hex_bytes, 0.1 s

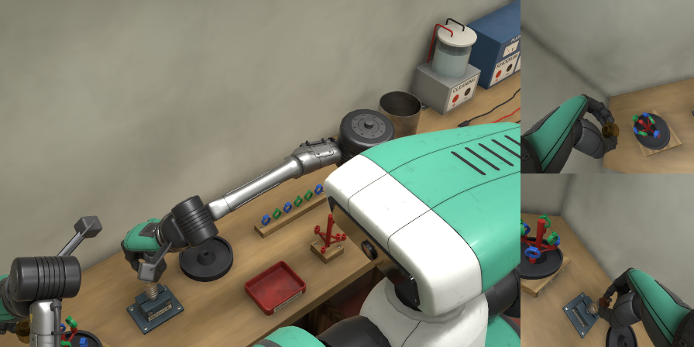R -209 900 666, -3 100 2, -86 -4 51, 5, tips 15 33 124, 16 61 126, 6 45 63, -10 42 57, -22 41 52. L -340 769 477, -1 100 0, 91 1 -41, 23, tips 15 -26 124, 24 -63 125, 6 -65 125, -10 -43 56, -22 -42 51. Base. Camera 1020, 0 70 72, 100 1 0

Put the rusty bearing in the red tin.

8008027E3800800800FFF800800800800800800800800800800800800800800800800800800800800800EA7800800800800800800800800800800800800800800800800800800
